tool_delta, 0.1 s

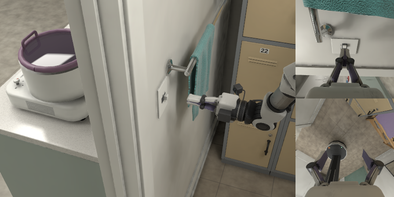R 692 649 1002, 0 100 0, 92 0 40, 96. L 102 727 820, -92 0 38, 0 100 0, 0. Camera 1827, -3 66 75, 100 5 0

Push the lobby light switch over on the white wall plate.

R500500500500500500500 L503500511500500500501
